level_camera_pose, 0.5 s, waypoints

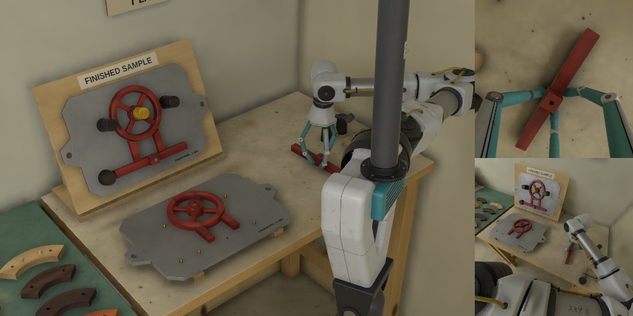R 229 1127 1675, 0 100 0, -76 0 -65, 29, tips 0 -22 199, 18 11 199, -17 11 199. Base. Camera 1141, -1 55 83, 100 2 0
R557782669500600500424500435029t500500500i500500500m500500500 B500500500

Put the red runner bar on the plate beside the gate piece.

R555771665500600500429500430014t500511497i491492496m508491497
